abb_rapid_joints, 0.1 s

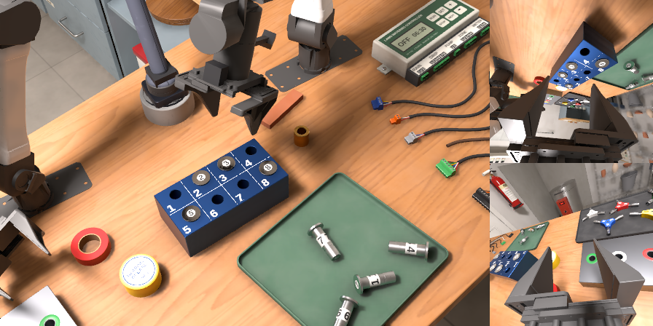R joints -62 -26 168 20 12 120, 283 -348 127, 89 40 -20, 37 -91 -18, 75. L joints 59 -9 110 51 88 -6, 214 37 140, 20 -42 -89, 91 41 1, 75. Camera 836 -254 907, -55 27 -79, 51 86 -7
T_ROB_R: MoveAbsJ [-61.9,-26.4,167.5,20.1,12.2,120.0], vmax, fine, tool0;
T_ROB_R: g_MoveTo 75.0;
T_ROB_L: MoveAbsJ [59.3,-9.0,110.1,51.5,87.8,-5.9], vmax, fine, tool0;
T_ROB_L: g_MoveTo 75.0;

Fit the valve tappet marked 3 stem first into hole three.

T_ROB_L: MoveAbsJ [58.4,-14.4,109.9,57.3,87.6,-6.5], vmax, fine, tool0;
